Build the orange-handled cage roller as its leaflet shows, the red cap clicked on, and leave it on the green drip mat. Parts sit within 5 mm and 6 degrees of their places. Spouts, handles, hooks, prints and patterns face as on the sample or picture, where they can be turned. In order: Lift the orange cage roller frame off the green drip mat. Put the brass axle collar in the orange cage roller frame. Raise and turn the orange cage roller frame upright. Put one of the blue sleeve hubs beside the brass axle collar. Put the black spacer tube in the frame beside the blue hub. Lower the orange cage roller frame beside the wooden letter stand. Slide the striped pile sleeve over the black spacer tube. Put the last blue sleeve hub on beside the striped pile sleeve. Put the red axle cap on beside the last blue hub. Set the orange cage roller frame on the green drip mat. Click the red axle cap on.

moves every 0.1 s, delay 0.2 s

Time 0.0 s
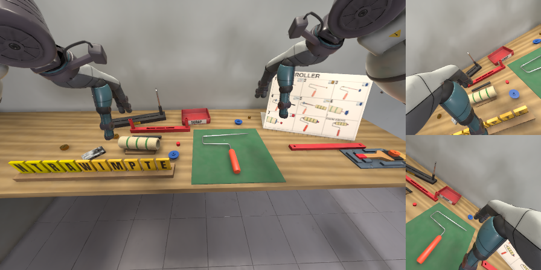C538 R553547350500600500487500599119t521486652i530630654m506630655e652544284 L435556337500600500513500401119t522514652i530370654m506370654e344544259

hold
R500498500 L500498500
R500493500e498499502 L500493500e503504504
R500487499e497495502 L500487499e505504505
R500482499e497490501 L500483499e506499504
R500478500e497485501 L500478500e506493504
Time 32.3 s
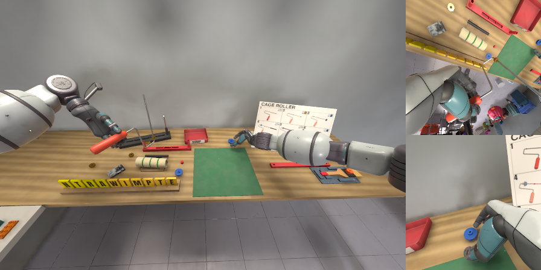C538 R552653425440574529541498591039t521517653i522599655m508554593e639570301 L423579346585507448507400498021t522464653i530423654m506423654e345564264

R495506515
R495509516
R497512510
R500513503
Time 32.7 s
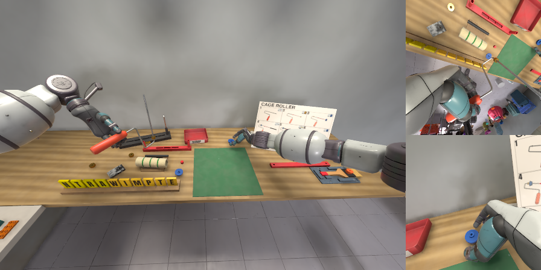C538 R551655430440574529541498591039t521517653i522599655m508554593e634571305 L423579346585507448507400498021t522464653i530423654m506423654e345564264

R501511500
R500505500
R499504500
hold
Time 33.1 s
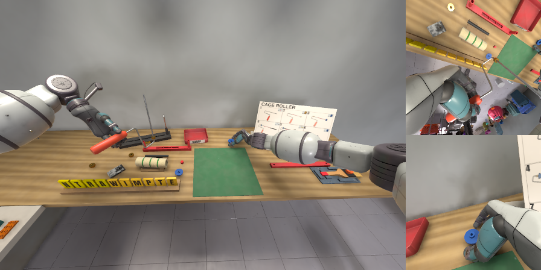C538 R550659432439574529541498591039t523517653i522599655m508554593e632574306 L423579346585507448507400498021t522464653i530423654m506423654e345564265

Rt497499500
hold
Rt496499500
hold
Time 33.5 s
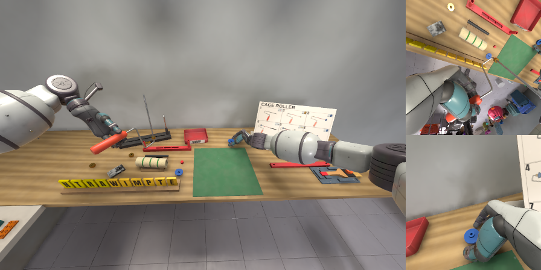C538 R550659432439574528541499591039t523517653i522599655m508554593e632574306 L423579346585507448507400498021t522464653i530423654m506423654e345564265

Rt495499500
R499504500
Rt497501500i500498500e498500502
R499502500t498505500i500495500
R498500500i500495500
R498499500i500495500
R499498500t499504500i500495500
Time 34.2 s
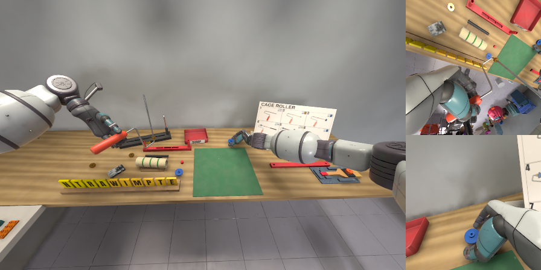C538 R550659432439574528541499591036t523519653i522596655m508554593e632573306 L423579346585507448507400498021t522464653i530423654m506423654e345564265

Rt499504500i500494500
Rt500504500i501494500 Lt502469489i499521492m501512495
Rt500504500i501494500
Rt500500499i500499500
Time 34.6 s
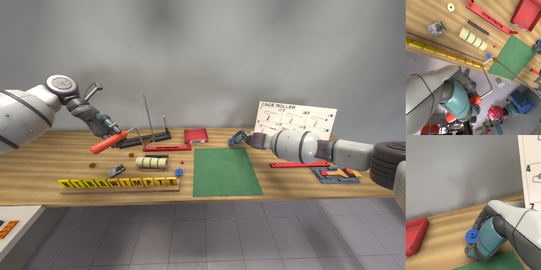C538 R550658432440574529541498591028t521524653i522590655m508554593e632573306 L423579346585507448507400498021t522464653i530423654m506423654e345564264

Rt500504499i500496499m500500499
Rt501507499i501493499m500499496
hold
Rt501508499i501493499m500500496
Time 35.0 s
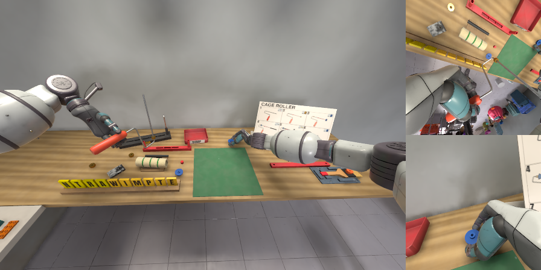C538 R550658432440574529541498591026t521524653i522587655m509554592e632573306 L423579346585507448507400498021t521464653i528423654m506423654e345564264

R500499500m500500496
R500496500i501492498m500500496
R500489500m500500496
R500481500
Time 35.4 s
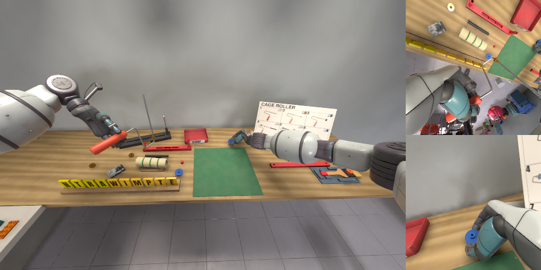C538 R550658432440574529541498591025t521525653i523587655m509554587e632572306 L423579346585507448507400498021t521464653i528423654m507423654e345564264

R498471498498500500500m500500496
R496465494496500501500
R491462486492500502500m500500497
R485464477488500503500i500493499m500501498
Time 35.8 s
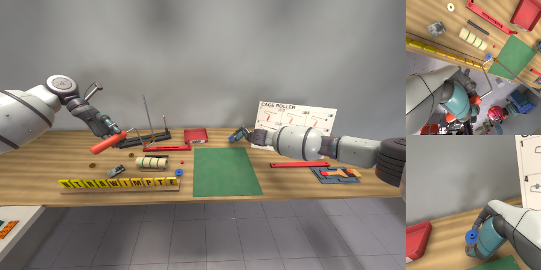C538 R549648431439575528541500591025t521525653i523587655m509554582e635564306 L423579346585507448507400498021t521464653i528423654m507423654e345564264

R480463472484500505500
R478464469482500505500m500502498
R477463468482500505500
R477464467481500505500e501473500
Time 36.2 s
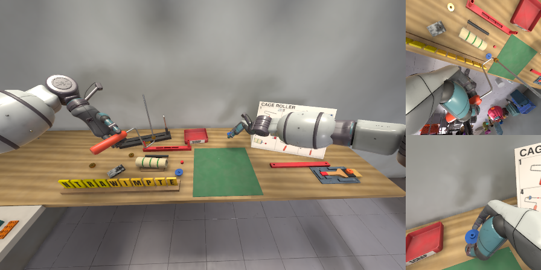C538 R542632421435575515542519589025t521525653i522587655m509555580e638549305 L423579346585507448507400498021t521464653i528423654m507423654e345564264

R478464467481500505500
R477463468481500505500
R477464467481499506500
R477464467481499506500
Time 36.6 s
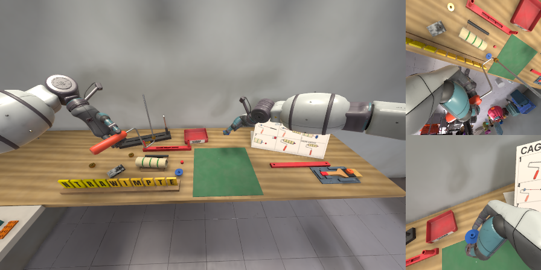C538 R533616405430571496541545580026t521525653i522587655m509556578e639540304 L423579346585507448507400498021t521464653i528423654m507423654e345564264

R478465468481500506500e496487503
R477464468481500506500e494485504
R477465467481499505500
R477464467482499505500
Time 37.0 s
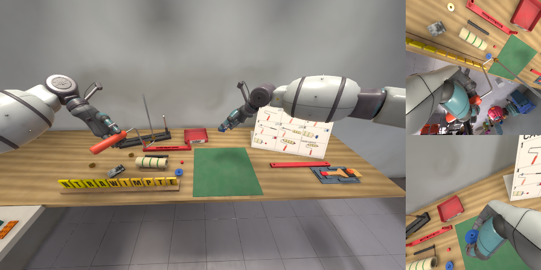C538 R523601390424561479536568564026t521525653i522587655m509556578e638534305 L423579346585507448507400498021t521464653i528423654m507423654e345564264

R477467467481500506500
R477465468481500506500
R478466467481500506500
R477466467481500506500e494493505
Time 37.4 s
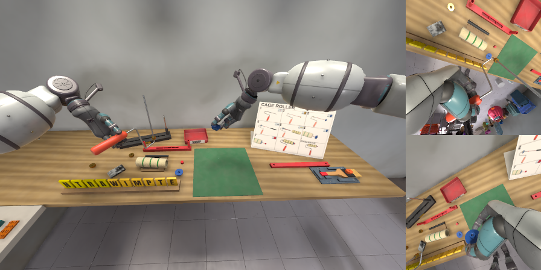C538 R513586375419547464530585543026t521525653i522587655m509556578e636531307 L423580346585507448507400498021t521464653i528423654m507423654e346564265

R477467468481500506500e492491506
R477468471482499506500
R477472480482499506500
R478482489481500506500
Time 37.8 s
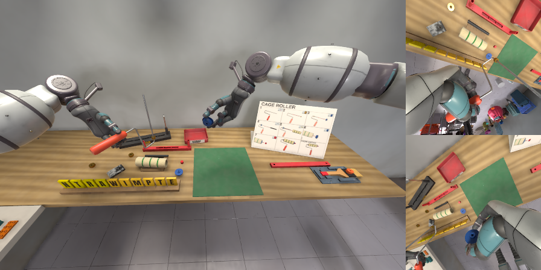C538 R503570360416529455523596518026t521525653i522587655m509556578e633528308 L423579346585507448507400498021t521464653i528423654m507423654e345564264

R478487500481500507500
R478490507481500507500
R478493509481499506500
R478493509482500507500
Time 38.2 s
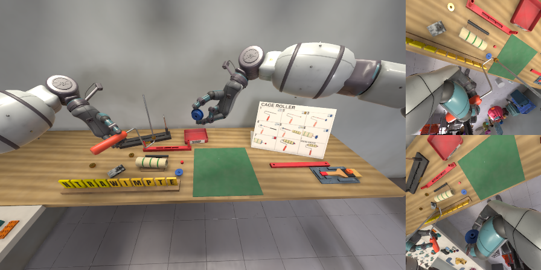C538 R493561357414508450515599491026t521525653i522587655m509556578e626532315 L423579346585507448507400498021t521464653i528423654m507423654e345564265

R478493508482500507500e478513516
R479493508482500506500e478513515
R478492508482500506500e478515514
R478493508482500507500e478517513
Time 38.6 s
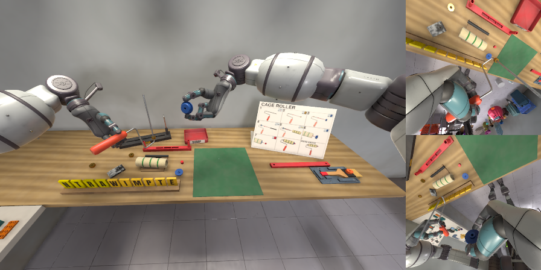C538 R483556360415487450506593465026t521525653i522587655m509556578e615537322 L423579346585507448507400498021t521464653i528423654m507423654e345564264

R478493508482500507500
R479493507482501506500
R479493506482501506500
R478492506482500507500
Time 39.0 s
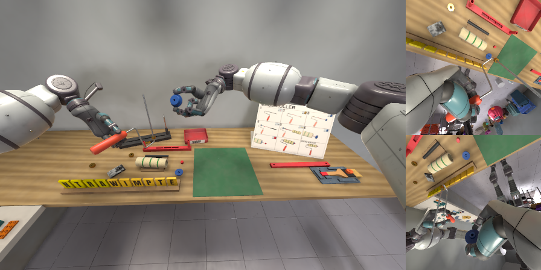C538 R474552364417466456498581441026t521525653i522587655m509556578e606544328 L423579346585507448507400498021t521464653i528423654m507423654e345564264

R478493506481500507500
R478492506481501507500e481518507
R478492506482501506500
R478492506482500506500
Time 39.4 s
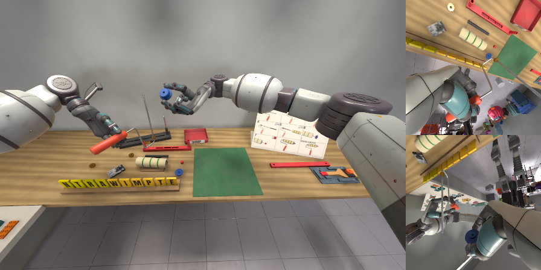C538 R465548367420448469492561421026t521525653i522587655m509556578e597553332 L423579346585507448507400498021t521464653i528423654m507423654e345564264

R478492505482500507500
R478491506482501507500
R478492506482501506500
R478492505482500506500e483519502
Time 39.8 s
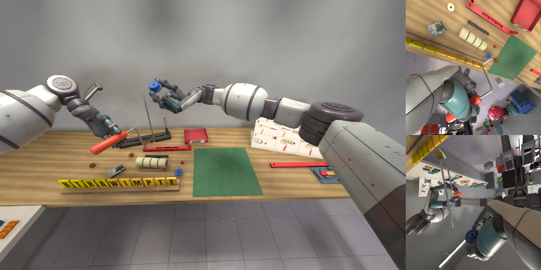C538 R455543371426435485487537408026t521525653i522587655m509556578e589561333 L423579346585507448507400498021t521464653i528423654m507423654e345564264

R479494504483500506500e483518501
R481497504484501506500e485520500
R486504503488501505500
R491515501493500503500
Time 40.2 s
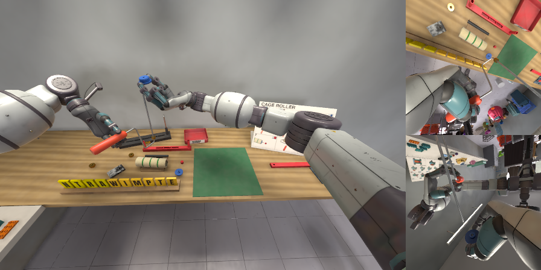C538 R446539374431427503485510402026t521525653i522587655m509556578e581569334 L423579346585507448507400498021t521464653i528423654m507423654e346564264

R497518499497500501500
R499518498
R500513498
R500508498
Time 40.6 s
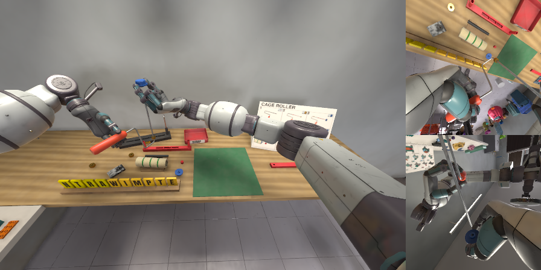C538 R443545374434426510485500401026t521525653i522587655m509556578e579575333 L423579346585507448507400498021t521464653i528423654m507423654e346564264

R500503499
hold
R500500500
hold
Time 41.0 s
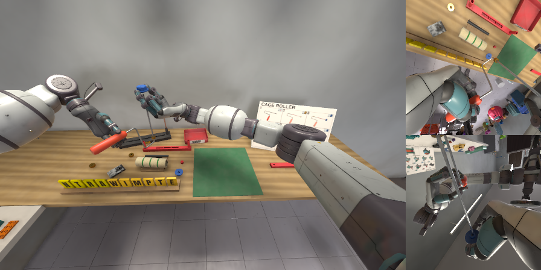C538 R443548374434426510484500401026t521525653i522587655m509556578e578577333 L423579346585507448507400498021t521464653i528423654m507423654e345564264

R500500500
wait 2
R500500499501500503500
R500501497501500505500
R500503497501500505500
R501503498502500504500
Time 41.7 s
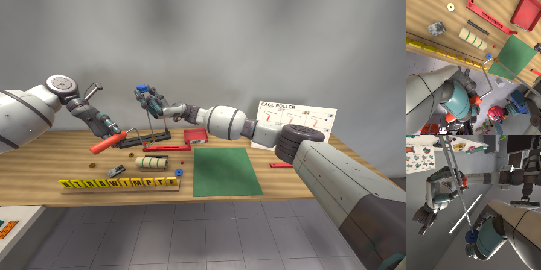C538 R443548374437423509485501401026t521525653i522587655m509556578e577578333 L423579346585507448507400498021t521464653i528423654m507423654e345564264

R500505499501500503500
R499506499e497501500
R499507499
R500504500
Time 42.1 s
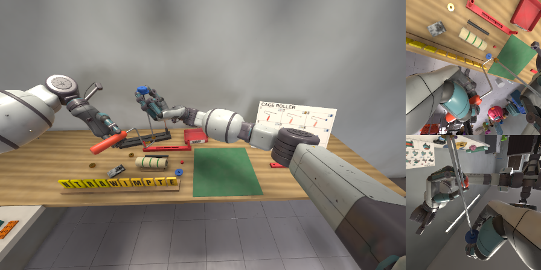C538 R443550373440420508484501401026t521525653i522587655m509556578e575580332 L423579346585507448507400498021t521464653i528423654m507423654e345564264

hold
R500500500
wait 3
R500505500
R500512500
